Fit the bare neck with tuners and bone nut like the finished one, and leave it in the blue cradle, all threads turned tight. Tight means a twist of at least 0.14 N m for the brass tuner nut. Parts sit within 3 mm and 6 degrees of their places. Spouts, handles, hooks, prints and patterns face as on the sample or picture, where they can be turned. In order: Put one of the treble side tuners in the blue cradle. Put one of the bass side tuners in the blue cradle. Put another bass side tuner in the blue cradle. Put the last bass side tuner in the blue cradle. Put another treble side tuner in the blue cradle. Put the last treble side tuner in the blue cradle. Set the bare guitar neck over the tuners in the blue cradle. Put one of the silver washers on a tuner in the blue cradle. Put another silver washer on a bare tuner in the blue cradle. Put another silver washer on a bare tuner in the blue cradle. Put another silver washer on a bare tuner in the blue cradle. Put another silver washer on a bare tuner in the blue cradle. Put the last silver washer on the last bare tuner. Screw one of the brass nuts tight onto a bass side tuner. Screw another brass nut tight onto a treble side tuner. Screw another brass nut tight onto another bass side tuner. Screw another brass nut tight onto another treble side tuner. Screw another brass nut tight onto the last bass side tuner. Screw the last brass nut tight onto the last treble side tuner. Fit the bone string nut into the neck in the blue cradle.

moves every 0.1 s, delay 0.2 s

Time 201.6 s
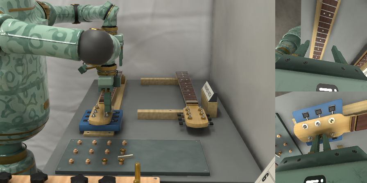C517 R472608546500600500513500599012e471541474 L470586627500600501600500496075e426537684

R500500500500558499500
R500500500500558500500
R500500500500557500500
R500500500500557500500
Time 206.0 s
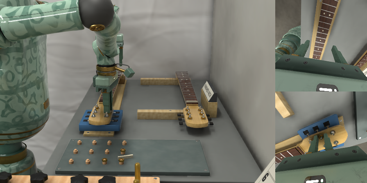C517 R472609546500600500490500401020e471518482 L470586627500600501600500496075e426537684

R499499500500442500500
R499499499500445501500
R500499500500464500500
R500499500
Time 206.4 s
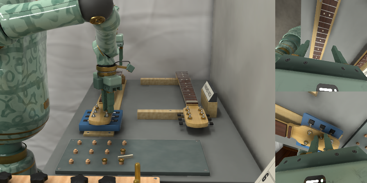C517 R472609546500600500567500425020e471514485 L470586627500600501600500496075e426537684

hold
R499500500500500500480
hold
R500500500
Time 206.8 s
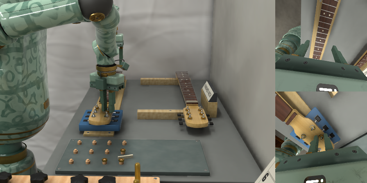C517 R472608546500600500587500450020e471513485 L470586627500600501600500496075e426537684

hold
hold
hold
R500500500500522500500
R500500500500544500500
